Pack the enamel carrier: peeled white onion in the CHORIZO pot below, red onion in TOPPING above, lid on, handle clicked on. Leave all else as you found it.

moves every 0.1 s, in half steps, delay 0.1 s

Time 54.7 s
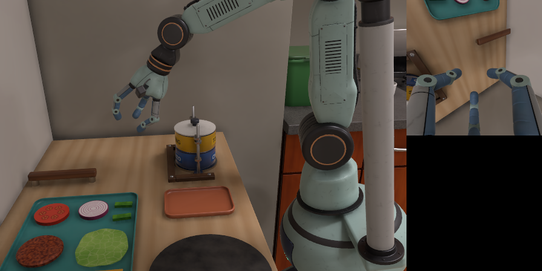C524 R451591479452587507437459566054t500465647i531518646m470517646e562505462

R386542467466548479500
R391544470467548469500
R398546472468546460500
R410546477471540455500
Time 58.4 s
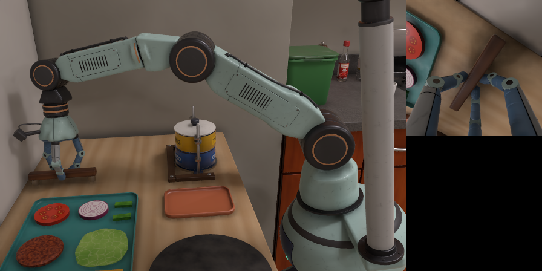C524 R409622468501599486491514599021t500478646i513511644m488511644e494548469

Ri496493498
Ri496492498m503492498
R500496500t500512495i494493496m505493496
R505480503500506500500
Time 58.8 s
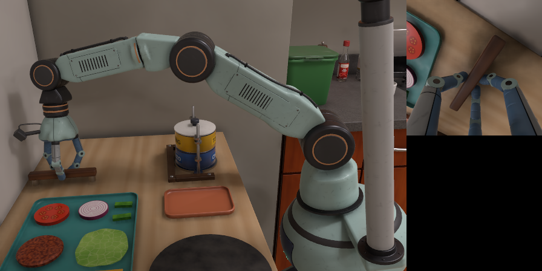C524 R409622468501599486491514599020t500478647i512511644m488511644e494548469

R516464503500514500500
R539450510502526499500
R565440519504540499500
R583436523503548497500
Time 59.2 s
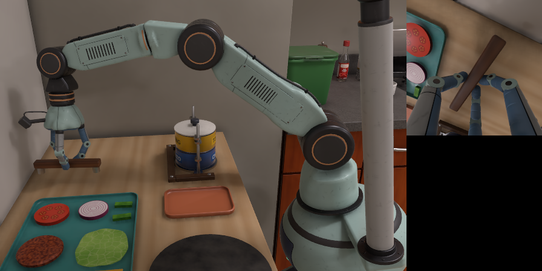C524 R415613469499599487506513599020t500478647i511511644m489511643e499541469

R593440527503552497500
R597446527504552499500
R600448529504552499500
R602450528501554497500
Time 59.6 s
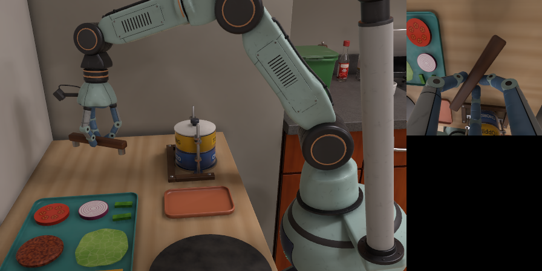C524 R435600475495599490544511589020t500478647i511511644m489511643e520521468

R604452529499556498500
R604454529500554500500
R602458530502554499500
R604460529500556500500
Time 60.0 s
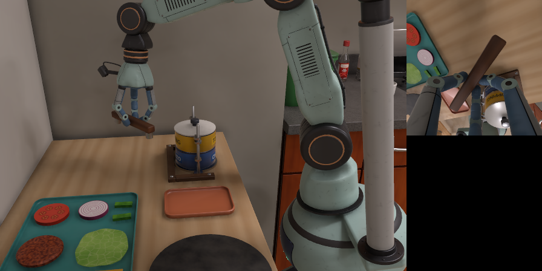C524 R457590482490599493576512564020t500478647i511511643m489511643e543509466

R604464529500556500500
R597470527500554500500
R586476525498550501500
R565486519498540501500
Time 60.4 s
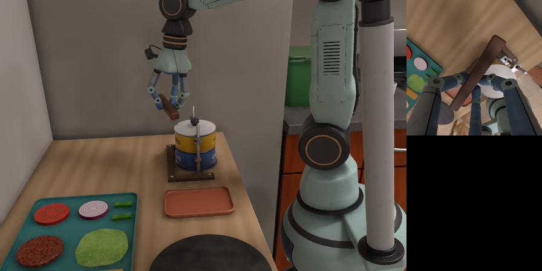C524 R479583488486599497595514527020t500478647i511511643m489511643e565504459

R544496513497528499500
R521504508499518498500
R508506504500510500500
R503502501500504500500
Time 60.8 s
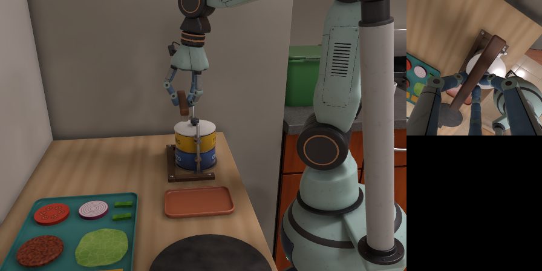C524 R488583490485599499599515508020t500478647i511511643m489511643e574504454

hold
hold
R500500500
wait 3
R515502501
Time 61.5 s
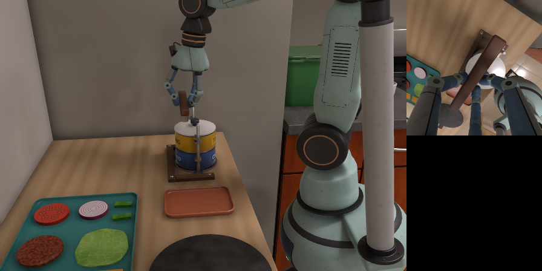C524 R488583490486599499599515507020t500478647i511511643m489511643e574504454

R528504503
R533504504500498500500
R528504501
R520504502
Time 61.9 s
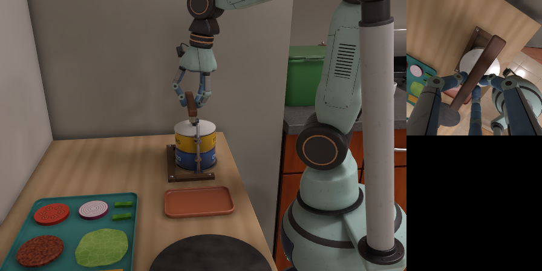C524 R494584491485599499599515508020t500478647i511511643m489511643e578505452

R511502503
R504504501
R502510499
R500512500
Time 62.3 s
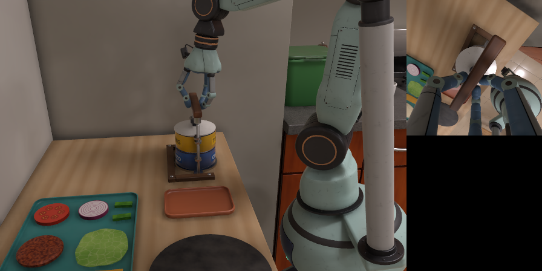C524 R496585491485599499599515508020t500478647i511511643m489511643e579505450

R500510500
R500510500
R500510500
hold
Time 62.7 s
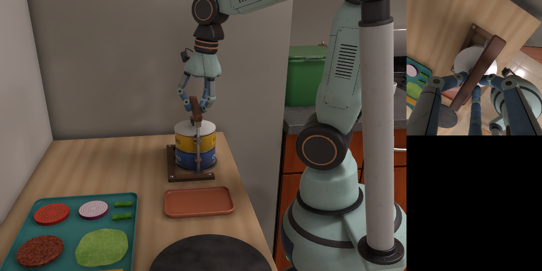C524 R496587491486599499599514508020t500478647i511511643m489511643e579505450

hold
hold
R500506500t500519491i488488491m512488492
R500514500t500527486i479483484m521483484
R500516500t500527485i479483483m521483483
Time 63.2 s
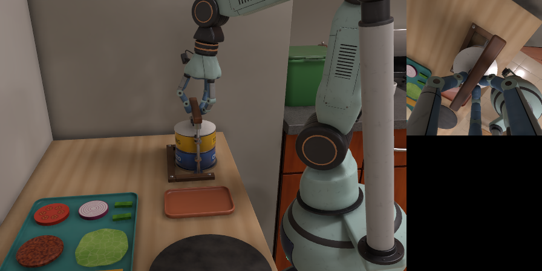C524 R496589491486599499599515508017t500478646i509511642m491511642e579505451

R500516500t500528485m518483485
R500518500i483483485
R500522500i484483486m516483486
hold
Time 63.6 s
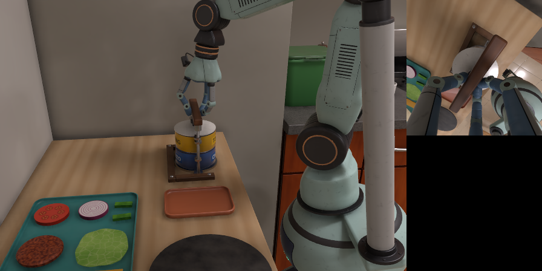C524 R496590491485599499598516508013t500479646i506510640m495510641e578505451

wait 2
R500510500
R500504500
R500500500
R500496500
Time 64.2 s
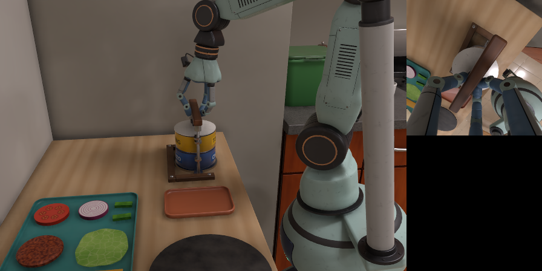C524 R496590491485599499599515508013t500479646i506510641m495510641e578505451

R500496500
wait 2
R501498502
R501500502t500521490i486488490m513488490
Rt500507497i495495497m505495497
Rt500499500i501500500m499500500
R500500500t500497500i503501500m497501500
